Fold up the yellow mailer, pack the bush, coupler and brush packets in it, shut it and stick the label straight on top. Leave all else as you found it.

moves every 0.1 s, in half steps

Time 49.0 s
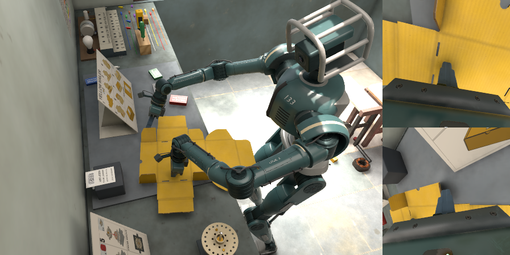C548 R456772493465584458493542590000e540730553 L488780436483598499492500600000e545708382

R502490453
R502498448
R503506446
R502516448506500501500
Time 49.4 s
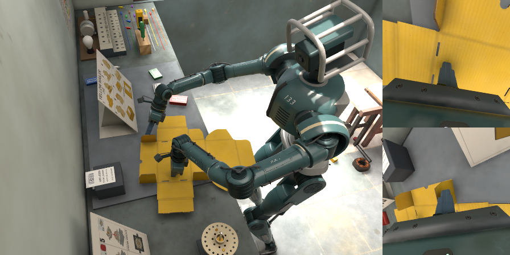C548 R457771483464584458493542590000e538730547 L488780436483598499492500600000e545708382

R502526453513500501500
R502530459517500501500
R500532467522500501500
R499530478523500502500
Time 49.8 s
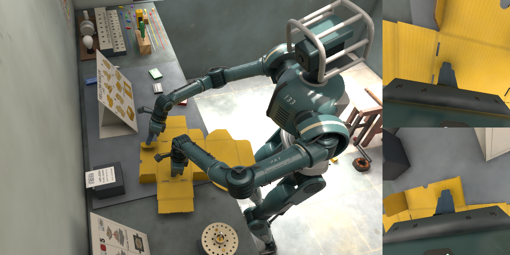C548 R457777474463588470492529595000e536729538 L488780436483598499492500600000e545708382

R499528484522500501500
R499520493513500500500
hold
hold
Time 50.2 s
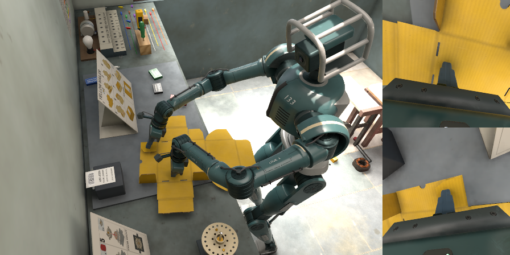C548 R458780473463590478492521597000e535729533 L488780436483598499492500600000e545708382

R498462508e492480516
R500422520e489468532
R509406546505500498500e490462550
R522422570510500493500
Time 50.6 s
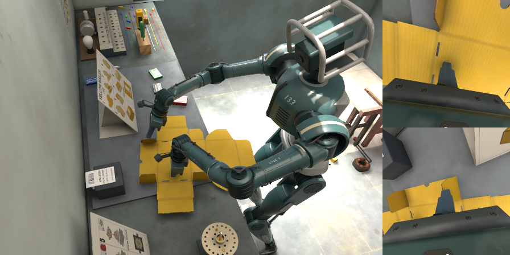C548 R460765480463591480492519598000e534723539 L488780436483598499492500600000e545708382

R533458595511500490500
R541498610512498488500
R544520618512498488500
R546526619512498488500
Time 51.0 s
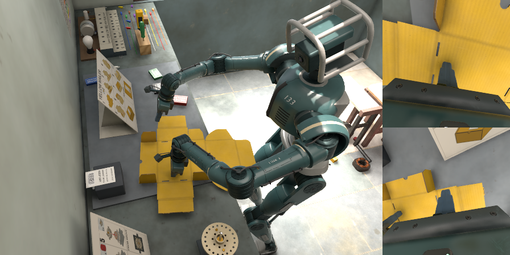C548 R469763502470595487493511599000e538722556 L488780436483598499492500600000e545708382

R546526619514498489500e541496583
R547528617514500489500
R544536613512500488500
R540548603511498490500
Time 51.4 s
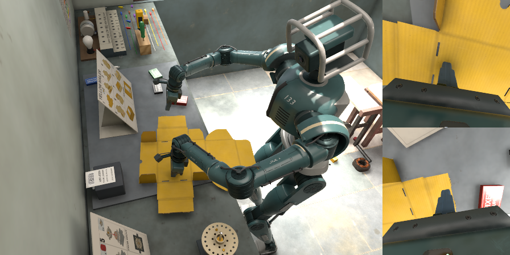C548 R479769526477597496493502600000e548722573 L488780436483598499492500600000e545708382

R523562564508498493500
R509570524
R500558496
R499538488
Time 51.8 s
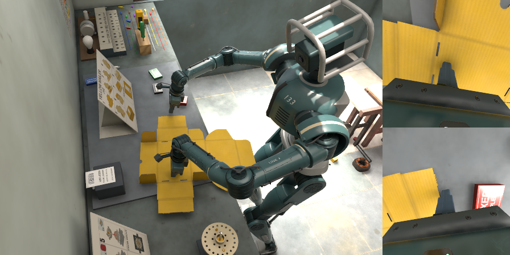C548 R482781531479598498492500600000e553725577 L488780436483598499492500600000e545708382

R498524490
R498518495
R499510493
R499508488
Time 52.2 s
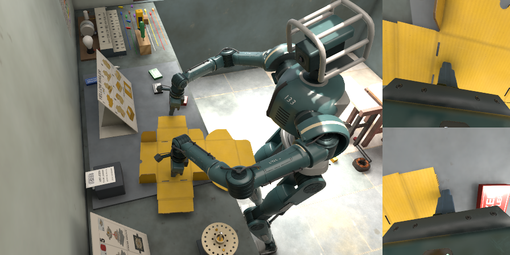C548 R482783530479598499492500600000e552727576 L488780436482598499492500600000e545708382

R499508484
R500508482
R500506487
R500500491
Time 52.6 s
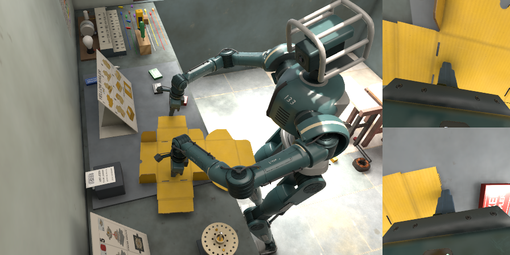C548 R482783529479598499492499600000e552727575 L488780436482598499492500600000e545708382

R499492488494500499500
R499480488489500499500
R501470485481500498500
R500466480472498498500e509488518
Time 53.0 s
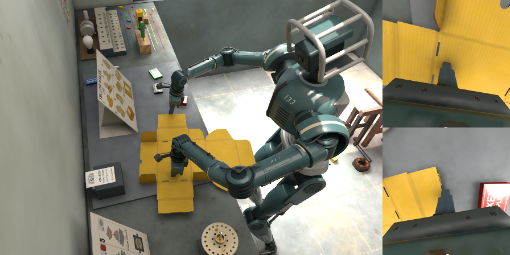C548 R482779528480598494493505600000e552726576 L488780436483598499492500600000e545708382

R501466474464498496500
R502466468462498496500
R502470459464500496500
R503474446467500495500
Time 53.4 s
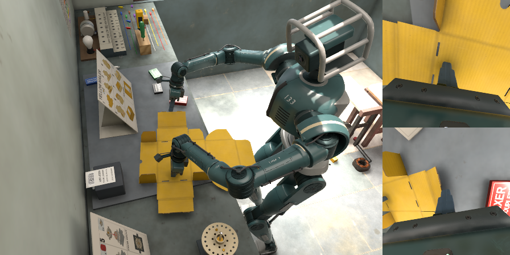C548 R482771524481594471493529596000e555725580 L488780436483598499492500600000e545708382

R505482434475498497500
R504486435485498499500
R502490459
R500496482496500498500
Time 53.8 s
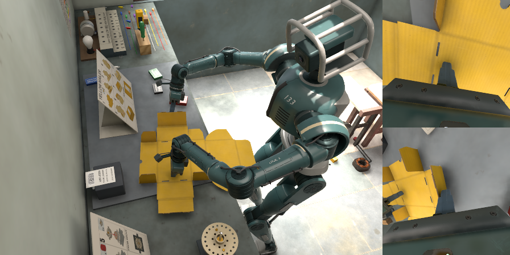C548 R483768513482590459493540591000e554727577 L488780436483598499492500600000e545708382

hold
hold
R496486531502500501500
R504472562504500500500
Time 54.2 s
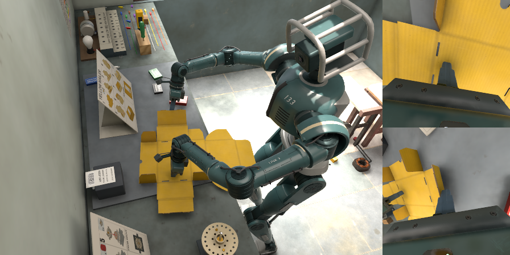C548 R483766517482590460493539592000e554726578 L488780436483598499492500600000e545708382

R540474552516500499500
R581488516529500500500
R602502484535498501500
R600516465536500499500e497494501
